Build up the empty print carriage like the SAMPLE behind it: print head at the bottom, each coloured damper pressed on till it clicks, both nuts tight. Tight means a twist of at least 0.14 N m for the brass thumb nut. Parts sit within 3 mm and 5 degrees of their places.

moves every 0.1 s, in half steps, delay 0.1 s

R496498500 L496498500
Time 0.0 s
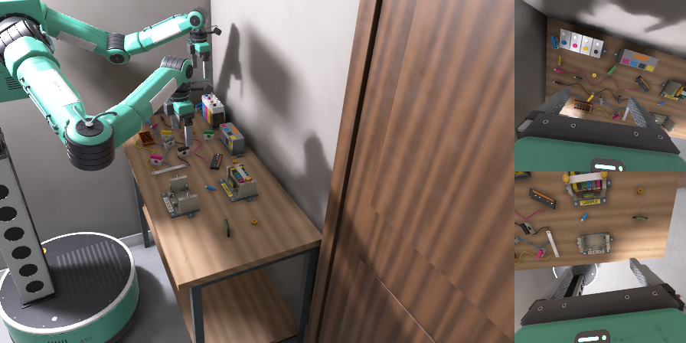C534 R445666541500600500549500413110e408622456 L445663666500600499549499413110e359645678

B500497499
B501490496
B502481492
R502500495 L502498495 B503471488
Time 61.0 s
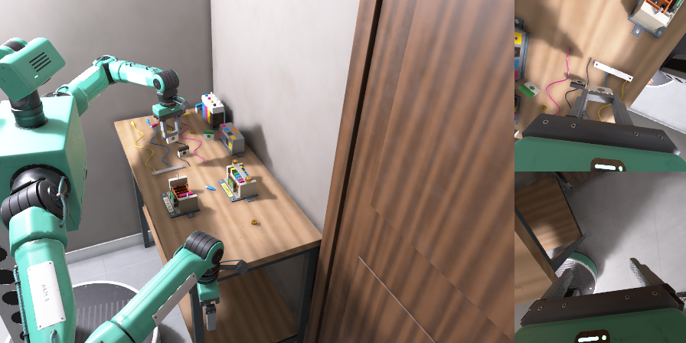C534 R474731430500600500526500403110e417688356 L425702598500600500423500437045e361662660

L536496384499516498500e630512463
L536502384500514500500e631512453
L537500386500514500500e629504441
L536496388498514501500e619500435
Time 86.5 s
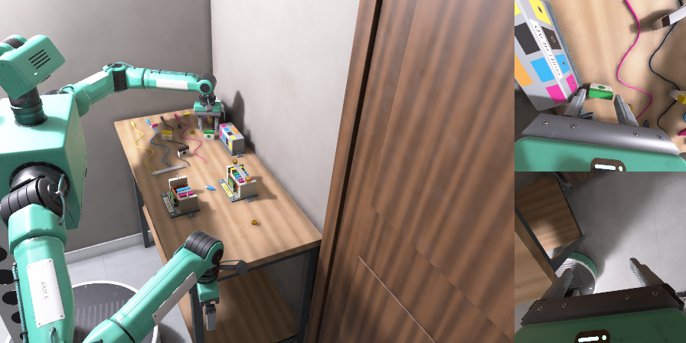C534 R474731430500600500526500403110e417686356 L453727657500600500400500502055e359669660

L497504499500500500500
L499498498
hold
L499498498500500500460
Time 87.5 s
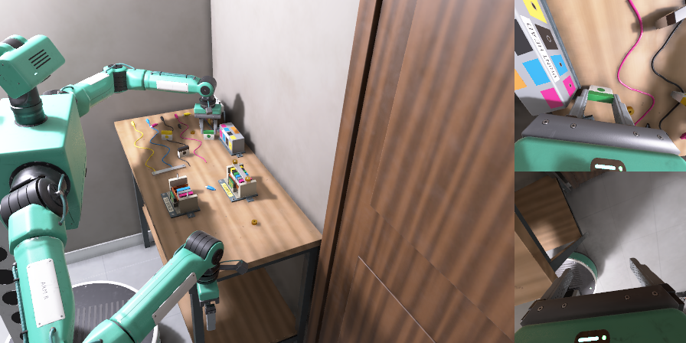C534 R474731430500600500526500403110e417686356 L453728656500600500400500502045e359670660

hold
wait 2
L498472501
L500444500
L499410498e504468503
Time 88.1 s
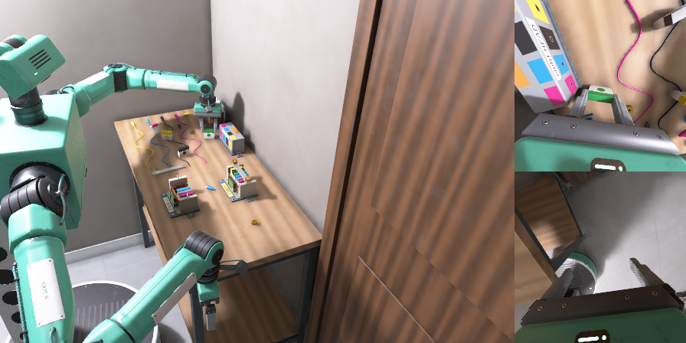C534 R474731430500600500526500403110e417686356 L453723657500600500400500502045e359668660

L497396495500498500500
L496400475500496500500
L494424451500494500500
L490456426500492500500
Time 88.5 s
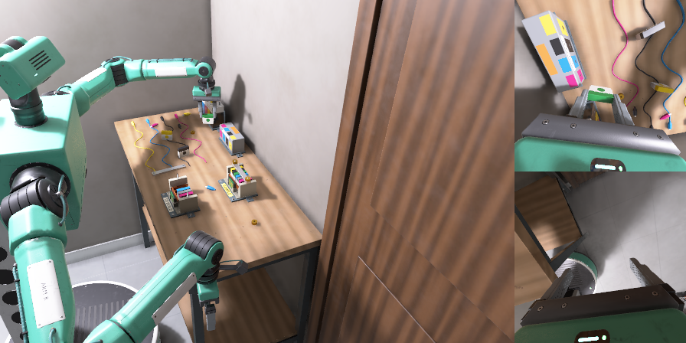C534 R474731429500600500526500403110e417687356 L452704652500600500400500500045e360662661

L488478409500490500500
L488492396498488501500
L488496388498486501500
L486500383498486501500
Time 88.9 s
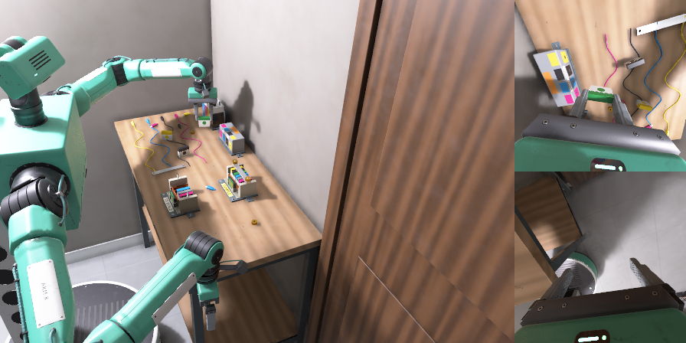C534 R474731429500600500526500403110e417687356 L450701631500600500400500491045e362663660

L485500377497486499500e532502492
L484498375497486499500e542498489
L485498374499486498500e553502485
L485500377500486500500e562506481
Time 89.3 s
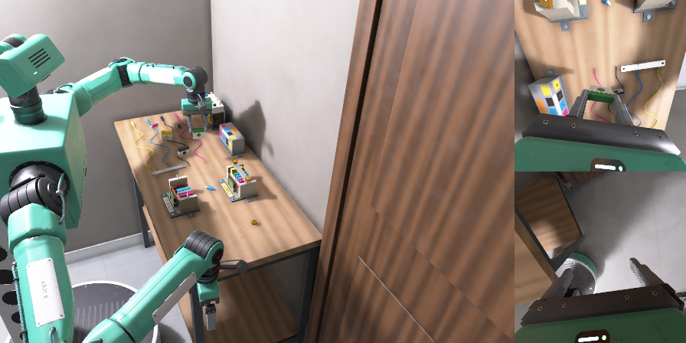C534 R474731430500600500526500403110e417687356 L447702606500600500402500481045e370663658

L485498377498486501500e570504474
L485498379498484501500e576502469
L485500377498484501500
L485498377497486499500
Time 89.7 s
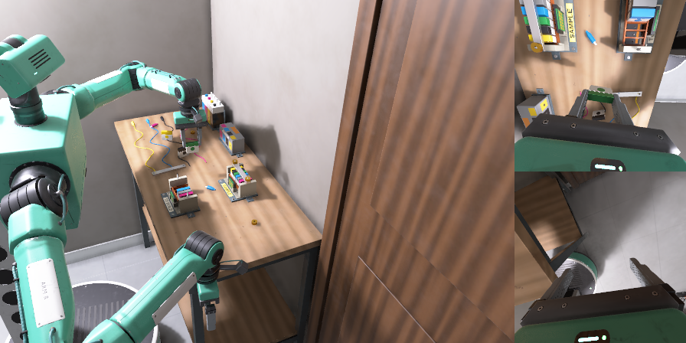C534 R474731429500600500526500403110e417686356 L444702581500600501405500470045e386664652

L485498381497486499500
L486500392500486500500
L486506401500488500500e575502449
L487520416497490499500e559508453
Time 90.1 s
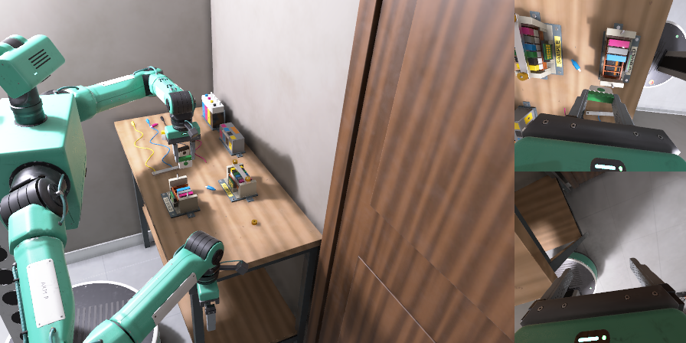C534 R474731429500600500526500403110e417686356 L440703555500600501408500461045e403665641

L490536430497492499500e547518457
L493550461
L494560485
L496556500
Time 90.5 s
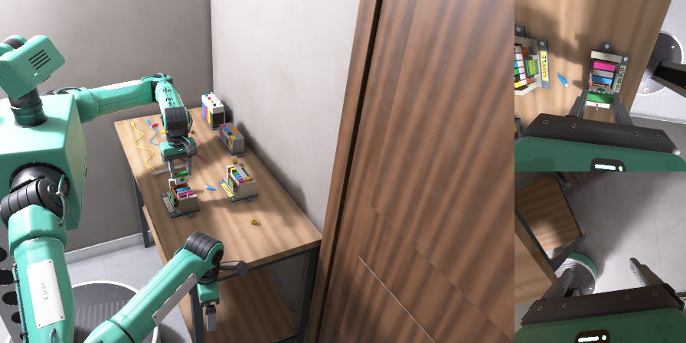C534 R474731429500600500526500403110e417686356 L439712548500600500409500458045e409670635

L496544502500500500500
L498526501
hold
hold
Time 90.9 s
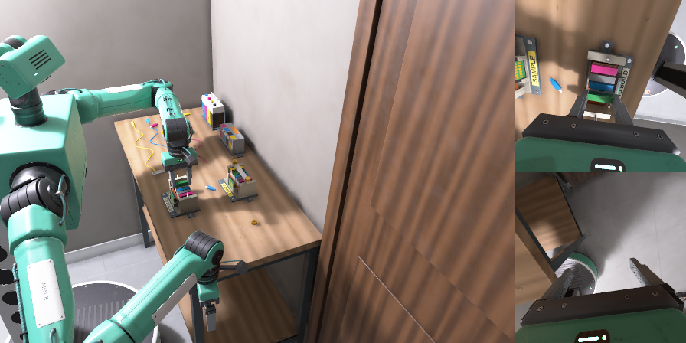C534 R474731429500600500526500403110e417686356 L439719548500600500409500458045e408673635

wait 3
L497498504
hold
L497498504
hold
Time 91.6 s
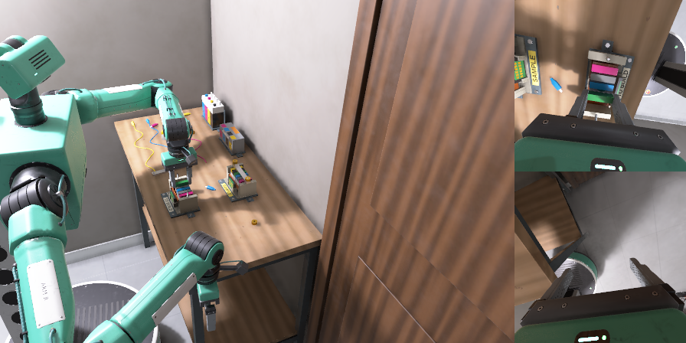C534 R474731429500600500526500403110e417686356 L439718548500600500409500458045e408673635

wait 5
L498500501501498502500
L498504501
L498508501
L498510501
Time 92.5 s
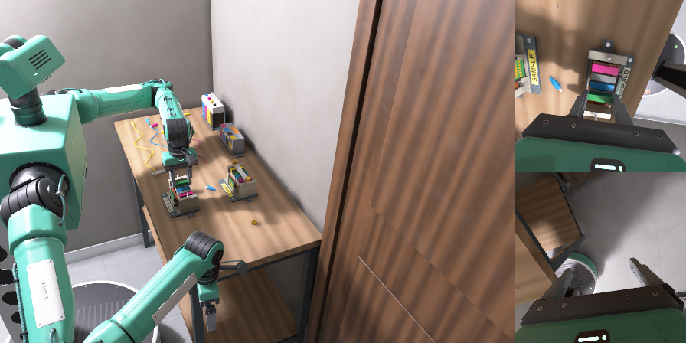C534 R474731429500600500526500403110e417686356 L439719548499600501410499457045e408674635

L498510501
L498512501
L498512501
L496508502
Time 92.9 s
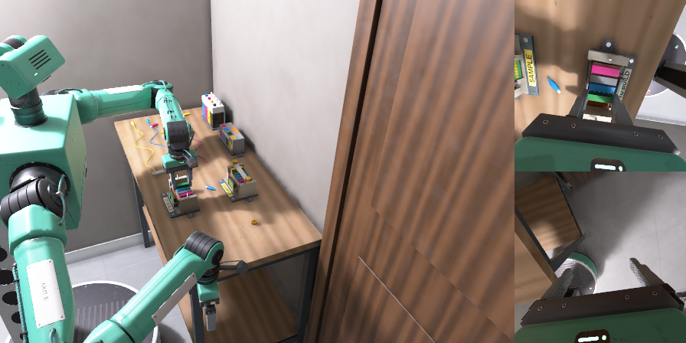C534 R474731429500600500526500403110e417686356 L440722548499600501410499457045e407675635

L496504502
L498502501
hold
L498500501
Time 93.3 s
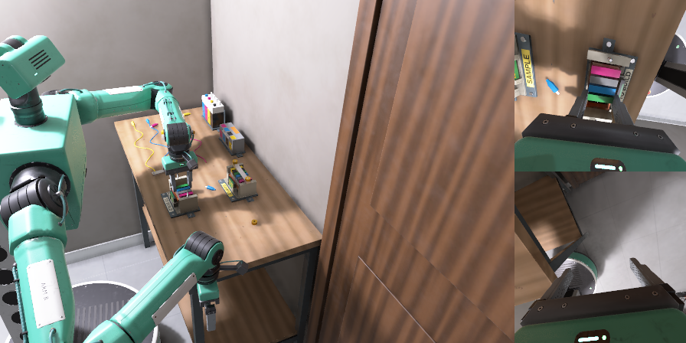C534 R474731429500600500526500403110e417686356 L440723548499600501410499457045e407676635

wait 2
L498502501
L498508501
L496512502
L496516502
L496522502
L498526501
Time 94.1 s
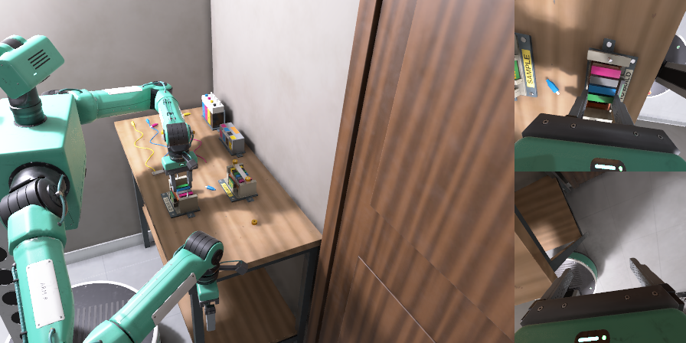C534 R474731429500600500526500403110e417686356 L439723548500600501410500457045e407676635

L498498501500500500500
hold
hold
hold
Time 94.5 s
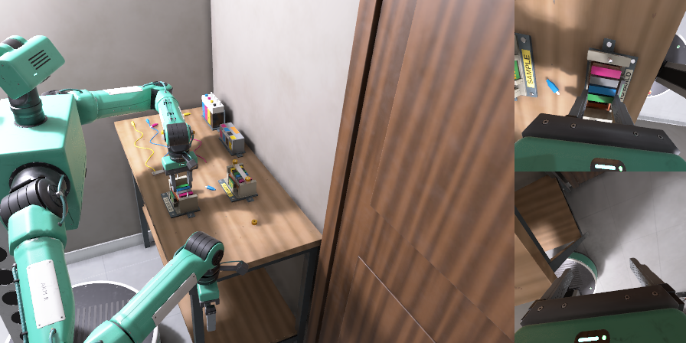C534 R474731429500600500526500403110e417686356 L440723548499600501410499457045e407676635

hold
hold
L498498501500500500513
hold
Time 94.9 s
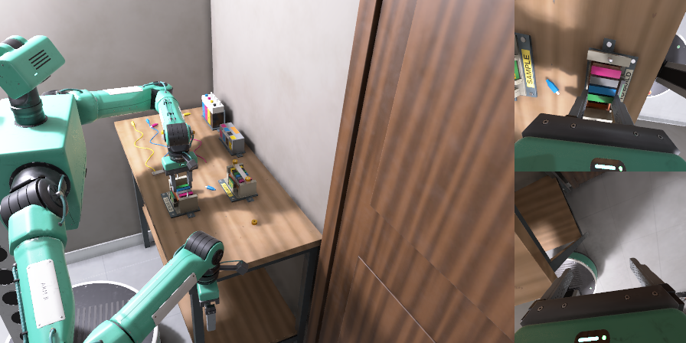C534 R474731429500600500526500403110e417686356 L440723548499600501410500457051e407676635

L496500502
hold
hold
L498498501
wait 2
L498474501500500500503
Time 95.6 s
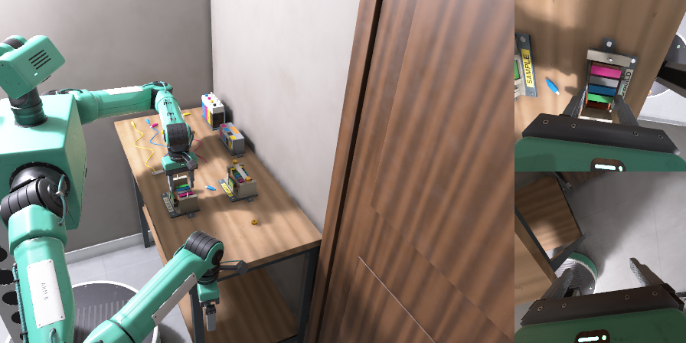C534 R474731429500600500526500403110e417686356 L439723548499600501410500457058e407676635

L498450505497500499500
L494436523499498498500
L491438548499496498500
L487456573500494500500
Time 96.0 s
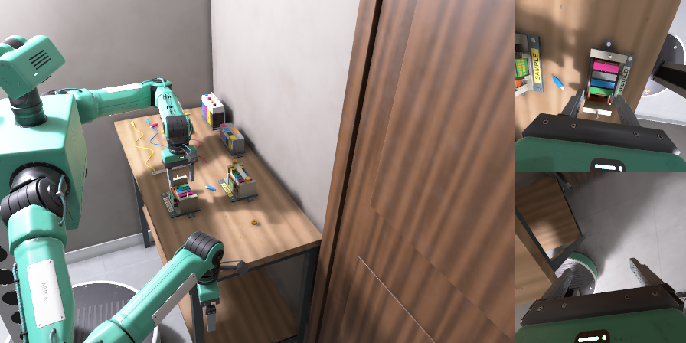C534 R474731429500600500526500403110e417686356 L439713551500600500410500456061e404670639

L484478590500494500500
L484492601500492500500
L483498609500492500500
L482498616500490500500
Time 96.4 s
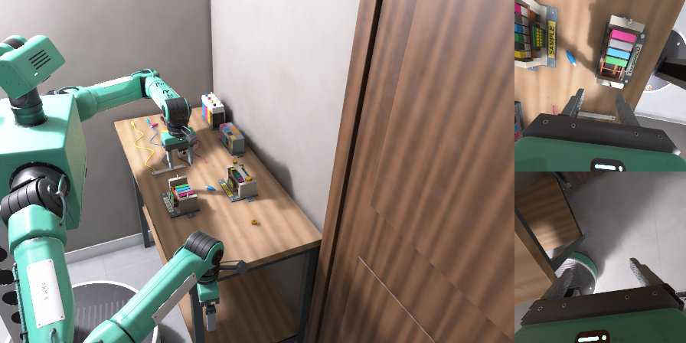C534 R474731429500600500526500403110e417686356 L437709570500600500412500452061e386668651

L481498621500490500500e388482548
L480500619503490501500
L480500619503490501500
L480502617502492499500
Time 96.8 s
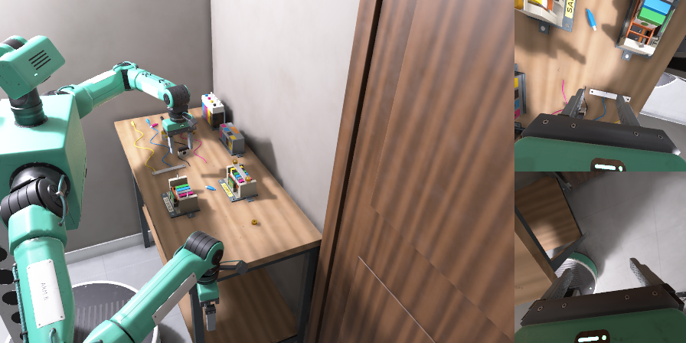C534 R474731429500600500526500403110e417687356 L433709595500600500416500446061e364665660

L483508613500492500500
L484526599500492500500
L488544579502494499500
L490550550502496499500
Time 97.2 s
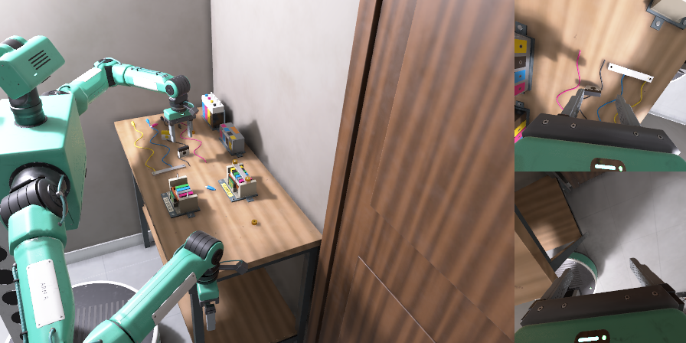C534 R474731429500600500526500403110e417687356 L430713617500600499419500441061e347665662

L493542522
L497526504
hold
hold
